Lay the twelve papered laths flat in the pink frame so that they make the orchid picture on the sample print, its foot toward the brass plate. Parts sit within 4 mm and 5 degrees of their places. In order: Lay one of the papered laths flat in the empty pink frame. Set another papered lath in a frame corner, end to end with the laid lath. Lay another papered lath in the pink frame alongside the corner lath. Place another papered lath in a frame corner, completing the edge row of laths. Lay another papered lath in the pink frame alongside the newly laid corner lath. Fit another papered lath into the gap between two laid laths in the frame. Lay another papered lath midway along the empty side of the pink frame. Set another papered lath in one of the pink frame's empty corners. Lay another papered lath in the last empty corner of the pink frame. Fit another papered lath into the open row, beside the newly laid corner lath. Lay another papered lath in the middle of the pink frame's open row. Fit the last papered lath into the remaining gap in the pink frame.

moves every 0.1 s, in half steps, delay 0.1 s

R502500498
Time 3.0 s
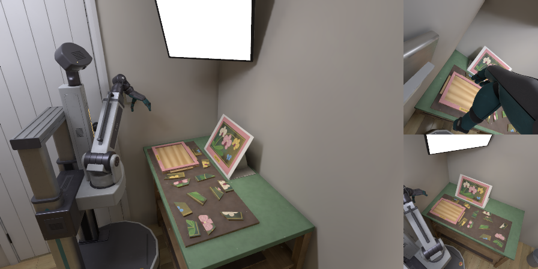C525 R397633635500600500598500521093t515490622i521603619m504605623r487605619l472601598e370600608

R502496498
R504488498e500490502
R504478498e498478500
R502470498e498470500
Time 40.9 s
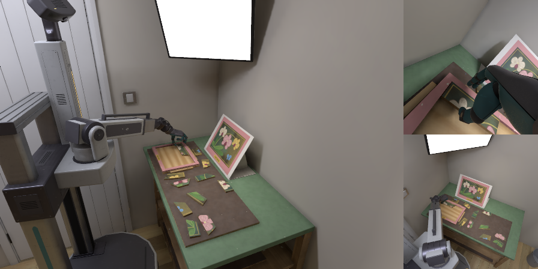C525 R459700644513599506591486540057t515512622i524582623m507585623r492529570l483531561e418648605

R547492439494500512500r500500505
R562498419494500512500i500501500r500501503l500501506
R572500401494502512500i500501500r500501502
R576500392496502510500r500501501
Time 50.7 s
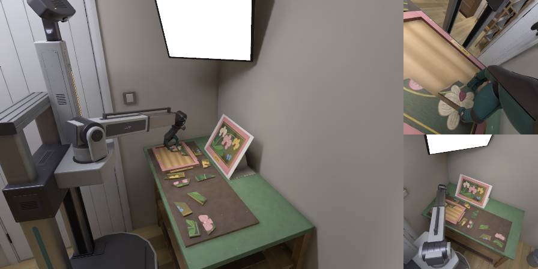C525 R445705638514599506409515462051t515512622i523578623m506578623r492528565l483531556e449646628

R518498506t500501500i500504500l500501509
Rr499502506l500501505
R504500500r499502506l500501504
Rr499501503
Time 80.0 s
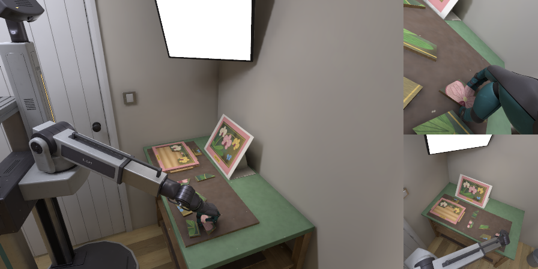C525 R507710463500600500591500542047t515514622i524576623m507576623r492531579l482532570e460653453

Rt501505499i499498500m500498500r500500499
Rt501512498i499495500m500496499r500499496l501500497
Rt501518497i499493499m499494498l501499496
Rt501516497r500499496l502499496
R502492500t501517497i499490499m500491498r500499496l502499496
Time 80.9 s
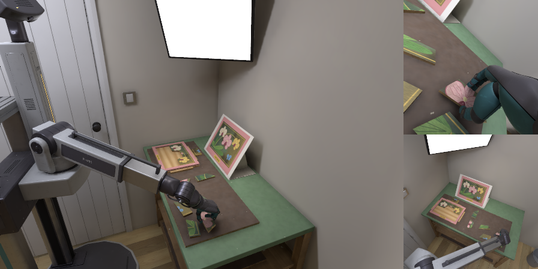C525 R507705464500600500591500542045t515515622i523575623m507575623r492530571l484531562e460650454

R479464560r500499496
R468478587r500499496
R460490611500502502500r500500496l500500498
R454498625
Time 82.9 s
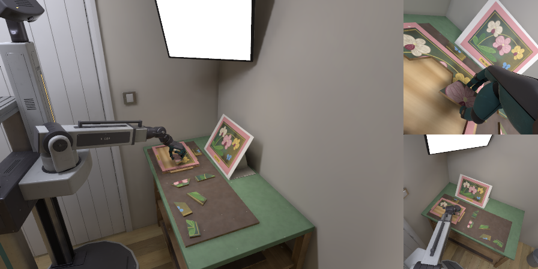C525 R459697592500600500592500539045t514515622i524574623m506575623r492528565l484531556e418642558

R464510599
R473516570
R485518542
R494514520
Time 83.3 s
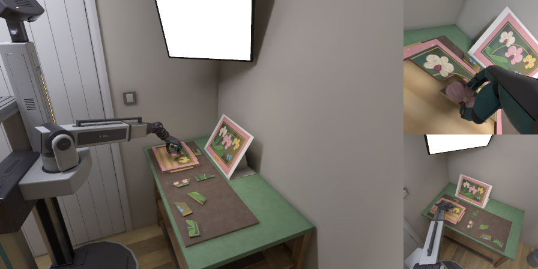C525 R451700611500600500593500538045t514515622i524574623m506575623r492528565l484531556e413644577

hold
R502500500
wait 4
R502500496
Rt502517497
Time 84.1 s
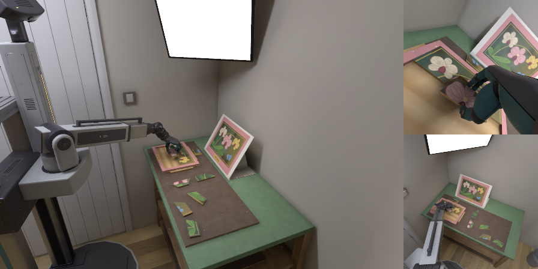C525 R451701613500600500592500538045t514515622i524574623m506575623r492528565l484531556e413645579

hold
hold
R506508500500502500500
R508516502500504500500
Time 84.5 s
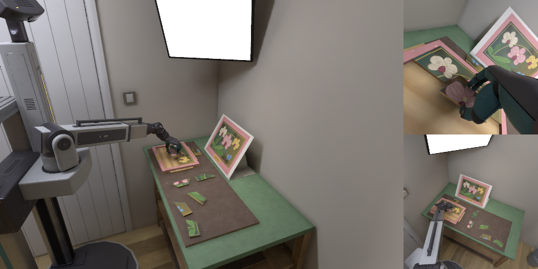C525 R451701613500600501593500538045t514515622i524574623m506575623r492528565l484531556e413645579

R506520502
R502520500
R500516498
R502510498
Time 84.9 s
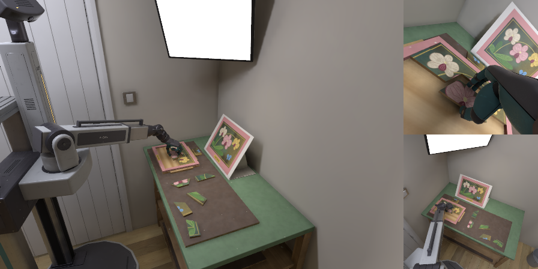C525 R452706613500600500593500536045t514515622i524574623m506575623r492528565l484531556e413649580

hold
R502502500
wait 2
R502500498t502513498i499493499m500493498
R502496498500500498500t501504500i500498500m500498500r500500499
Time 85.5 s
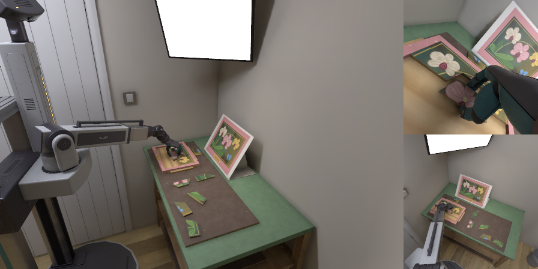C525 R452707613500600500593500536045t514515622i524575623m506575623r492528565l484531556e413650580

R500492498506500488500t500499500i500501500m500501500r500500501
R498490498510500478500r499500500
R506492500508500480500t499500500i500501500m500501500r500500499
R520494506506500488500t500499500i500501500m500501500r500500499
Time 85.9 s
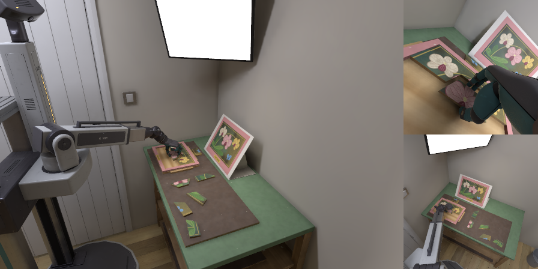C525 R452705613510599504592489536048t514513622i524576623m506576623r492528565l484531556e409651578

R530498509504500494500t500497500i500503500m500503500
R530500509t500494500i500507500m500507500r500500503l500500502
R526500508i500509500m500508500r499501506l499500508
R520500506l499500507
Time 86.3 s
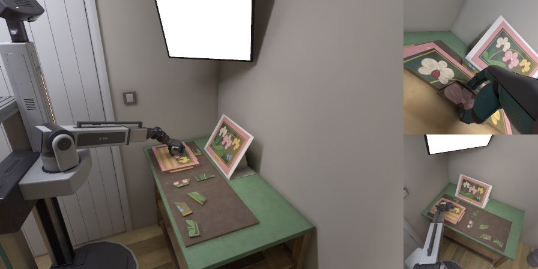C525 R457705616514599506592485536057t514509622i524581623m506581623r492528567l483530557e412652579

R510500504t501499500i499502500l499501510
Rt501500500r500501503
Rr500501503
Rt500501499r500501503l500502504
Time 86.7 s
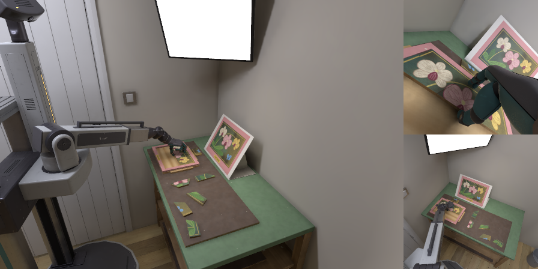C525 R459705616514599506592485536064t515507622i523585623m506585623r492530574l482531567e414652580

Rr500501503l501501502
R496498496t500501500l500501502
R490496494
R490486494
R494476492t500501500
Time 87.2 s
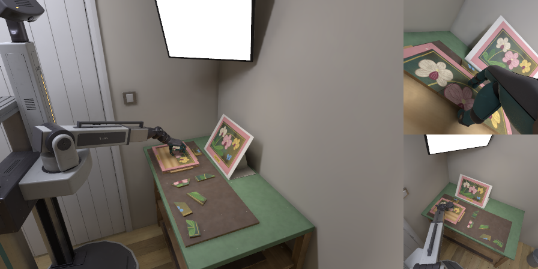C525 R458705616514599506592484536063t515508622i523585623m506585623r492531577l481532570e412652579

R502470486498500502500t500502500
R510472476496498506500l501500501
R521482454496496510500
R531494425494492512500
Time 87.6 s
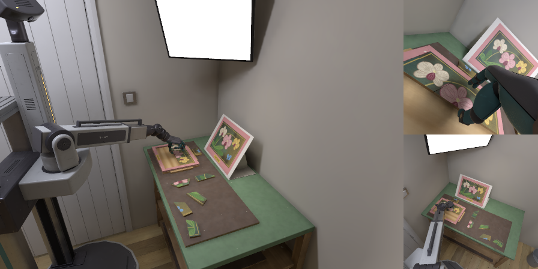C525 R457699613512599505592487537061t515509622i523585623m506585623r492531578l482532570e413647577

R540500397494488512500
R548500379494486512500
R550500367494486512500
R550500367496486508500
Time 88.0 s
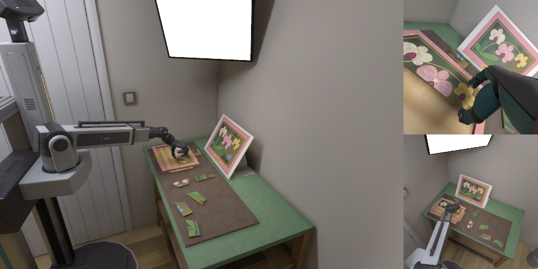C525 R465698593503600502590496544061t515510622i523585623m506585623r492531578l482532570e422643559

R550500365498486504500
R550500367498486500500
R550502365498486500500
R550502363498486500500
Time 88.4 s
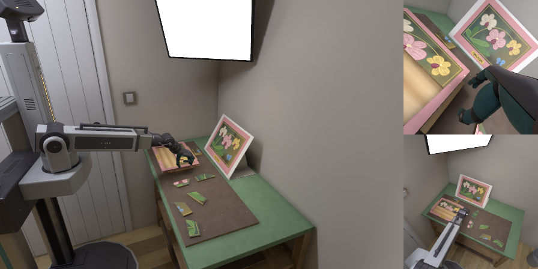C525 R475698565500600501584500553061t515510622i523585623m506585623r492531578l482532570e432642534

R548502367498486500500
R548500367498486500500
R550500367498484500500
R548502371498486500500
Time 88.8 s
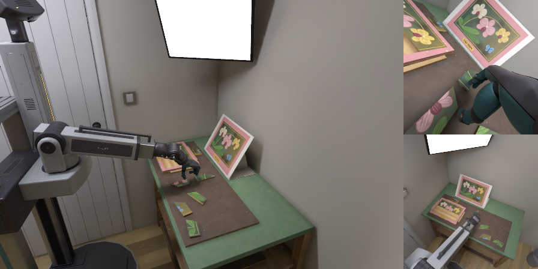C525 R485698536499600501578500562061t515510622i523585623m506585623r492531578l482532570e442642509

R542502389498488500500
R534502409498490500500
R523512442498494500500
R511524468
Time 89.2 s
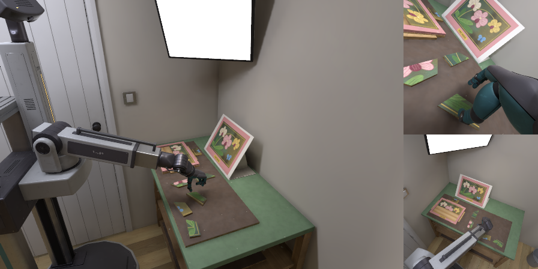C525 R493699512499600501572500569061t515510622i523585623m506585623r492531578l482532570e452643488

R506530486
R502530496500500500500
R502518500
hold
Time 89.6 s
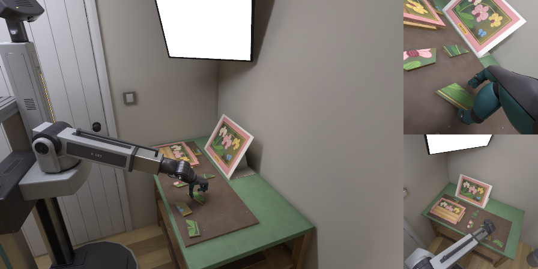C525 R495704507499600501571500570061t515510622i523585623m506585623r492531578l482532570e454648484

hold
R500500500
hold
R500502500
R500502502
hold
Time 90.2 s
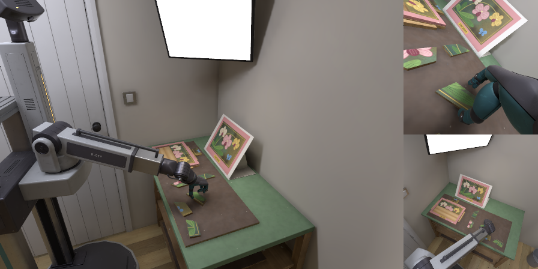C525 R495705507500600500571500570061t515510622i523585623m506585623r492531578l482532570e453648485

hold
hold
R500512500500498500500
R500524500
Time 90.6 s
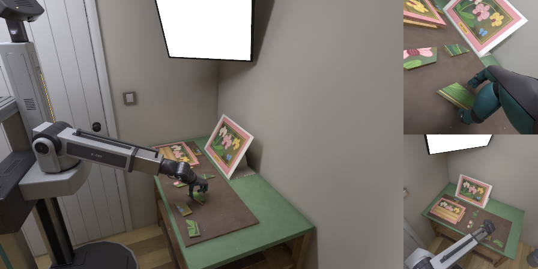C525 R494705508500600500571500570061t515510622i523585623m506585623r492531578l482532570e453648485

R502526500500498500500
R502520500
R502512500
hold
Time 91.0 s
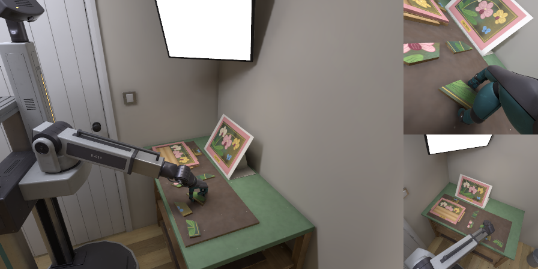C525 R494710508500600500570500571061t515510622i523585623m506585623r492531578l482532570e454652485

Rt500502500i500505500m500499500
Rt500508499i500502500m500496499r500500498l501500499
Rt501514498i500498500m500493498r500499496l501499497
Rt501516498i500494501m500491499l502499496
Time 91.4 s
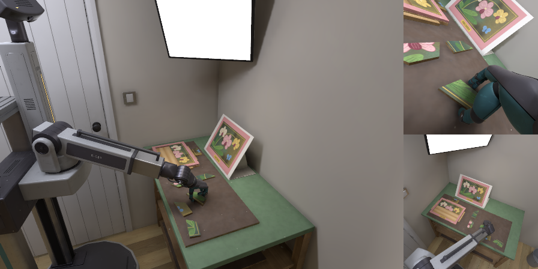C525 R494710508500600500570500571058t515513622i523588623m506583623r492531577l482532570e454653485

R502498500t501512498i500494500m500493499r500499496l502499496
R502486500t500508499i500496500r500499496l502500496
R500470500i500497500m500492499r500499496l501499496
R496456506t500508499i500497500m500491499r500499496l501499496
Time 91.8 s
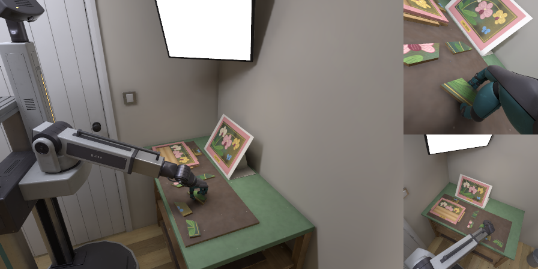C525 R494708508500600500570500571046t516520621i523582623m506581622r492530573l483531564e454652485

R490452518500502500500t500509498i500496500r500499496l501499496
R479460540500504500500t500511498i500496500m500491499r500499496l501500497
R467470561500508500500m500491498r500499496
R454486585500510500500t500513497i500496500m500490498r500499496l500501499
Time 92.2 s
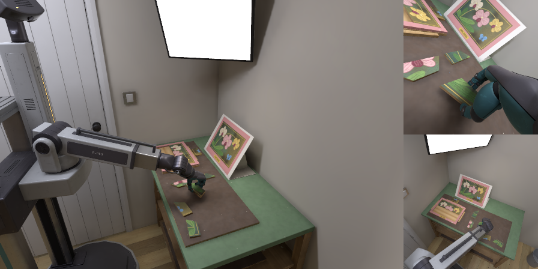C525 R491699514500600500572500570046t516520622i523581623m507579623r492529569l484530560e451644489

R446496601500512500500
R440500609500512500500
R438498609502512500500r499500497l500501499
R438498611502512500500
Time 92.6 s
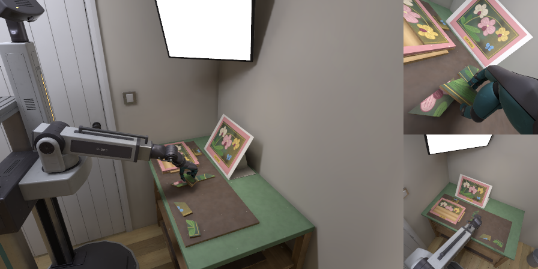C525 R479698536500600499578500563045t516520622i524580623m507579623r492528566l483530558e438642507

R440500611502512502500
R440500609502512502500
R440498609502512500500
R438498611502512500500r500501498l501500500
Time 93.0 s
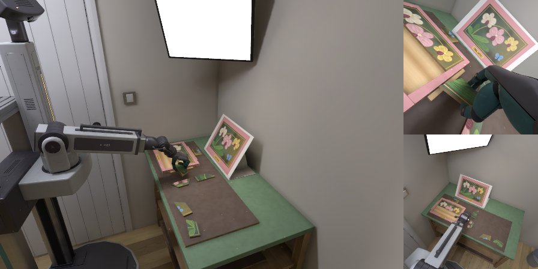C525 R466698560500600500583500555045t516520622i524580623m507579623r492528565l483531557e425641527

R440500611502512500500
R440500611502512502500
R440498609502512502500
R440498609502512502500
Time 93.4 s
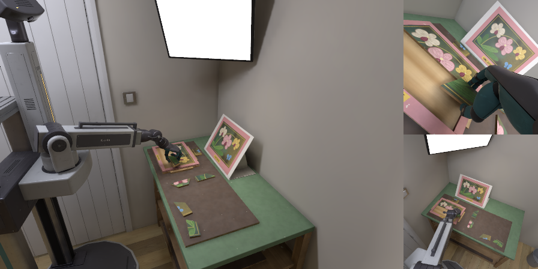C525 R452698584500600500588500547045t516520622i524580623m507579623r492529564l483531556e413641548

R442500607500512500500
R450508591500510500500
R461514571502508502500
R475518546
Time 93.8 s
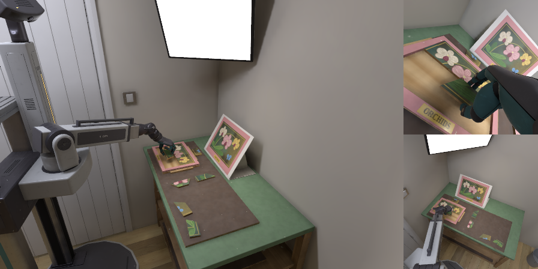C525 R441699605500600499592500540045t516520622i524580623m507579623r492529564l483531556e403642569

R486518526502502502500
R496510510
R500502502
hold
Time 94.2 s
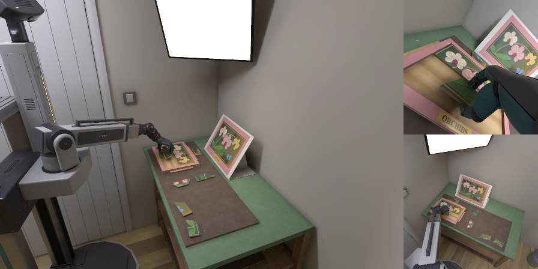C525 R438702611499600500592500538045t516520622i524580623m507579623r492529564l483531556e401645576

R502500498
hold
hold
R504498498
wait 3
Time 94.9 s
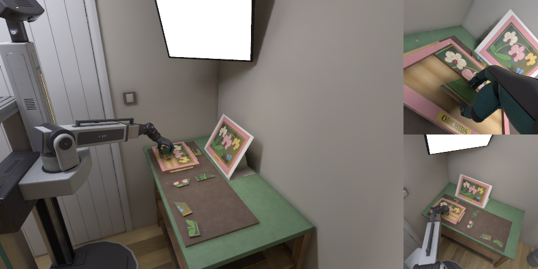C525 R438702611499600500592501538045t516520622i524580623m507579623r492529564l483531556e401645575

R506506500500498500500
R508514502500494500500
R506518500
R502520498500498500500
R502516498
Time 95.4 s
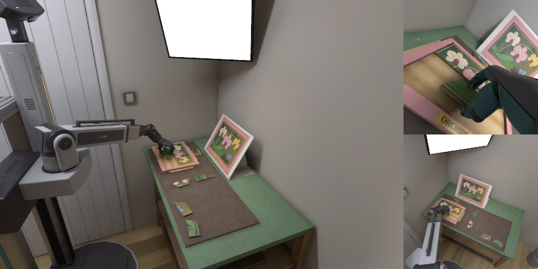C525 R439704611499600500591500541045t516520622i524580623m507579623r492529564l483531556e402647575

R502512500
hold
hold
R502500498
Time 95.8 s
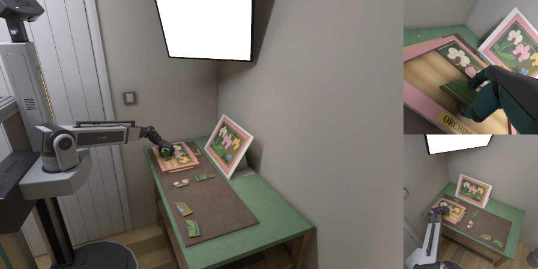C525 R439707611499600500591500541045t516520622i524580623m507579623r492529564l483531556e402649575

hold
Rt500510498m499492498
Rt500503500i500499500m500497500r500500499
R502498498500500502500t500499500i500501500m500501500r501500500l501500500
R506494500494500512500r499500500l499500500
R506490500490500522500i500501500m500501500r499500500l499500500
R496490496492500522500t500499500i500501500m500501500l500500501
R484494492496500514500t500497500i500503500m500503500l501500500
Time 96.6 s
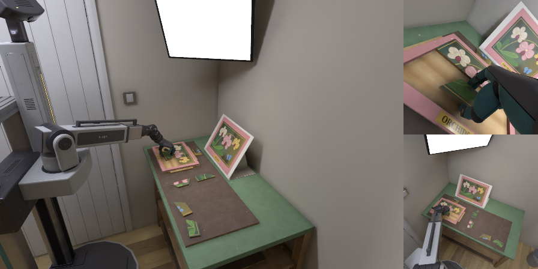C525 R439706611491600497591509541049t516518622i524582623m507581623r492528564l482531556e406647577

R476498488t500496500i500503500m500503500
R476500488498500502500t500496500i500503500m500503500r500500503l500500502
R480500488t500497500i500501500
R486498492i500499500
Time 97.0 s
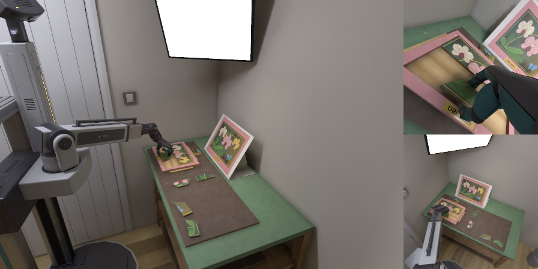C525 R434705609485599495590516541055t516515622i524585623m507584623r492528565l482531556e404645576

Ri500498500l501500502
R500500498
Ri500498500
Ri500498500
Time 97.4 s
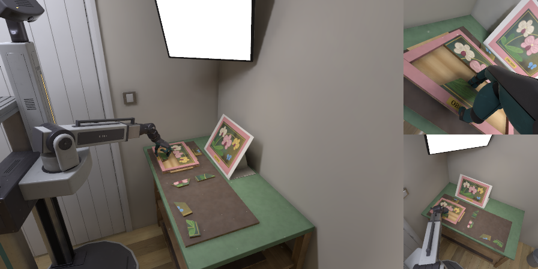C525 R432705608485599494590516540058t516513622i524585623m507585623r492529568l483531559e402645576

Ri500497500
R508498500
R514496504
R512486504
R510476500t500498500i500501500r500501503l500500502
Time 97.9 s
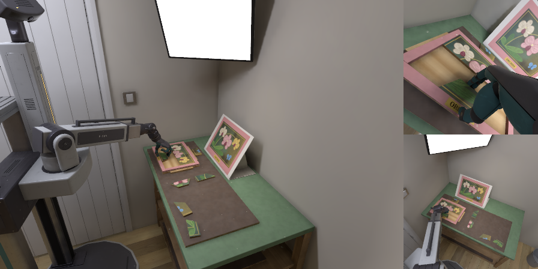C525 R433705609485599494590516540057t516513622i524583623m507585623r492529568l483531559e404644576

R510470490502504496500i500502500r500502505l500501505
R512470478502512494500r500502505l500500505
R517480454500528490500r499502505
R525494430500544488500i500501500l500500505
